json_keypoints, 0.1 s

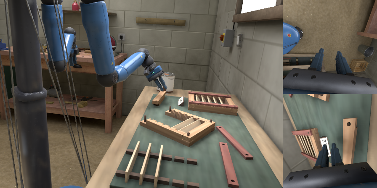R 546 -195 1046, 36 -48 -80, -50 63 -60, 14. L 314 503 1090, 16 20 -97, 76 60 25, 37. Base. Camera -377 -1051 1388, 63 72 -30, 76 -65 6
{"right": {"points": [502.5, -137.7, 1142.3, 554.0, -205.5, 1056.1, 537.2, -184.5, 1036.0]}, "left": {"points": [295.1, 479.1, 1206.3, 336.0, 519.9, 1097.3, 292.4, 485.6, 1083.1]}, "base": [0.0, 0.0, 0.000]}

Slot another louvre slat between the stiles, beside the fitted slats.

{"right": {"points": [469.7, -176.8, 1144.1, 520.0, -245.7, 1056.7, 496.3, -216.0, 1031.5]}, "left": {"points": [294.8, 478.6, 1206.6, 335.7, 519.5, 1097.7, 292.1, 485.3, 1083.5]}, "base": [-0.2, 0.0, 0.000]}
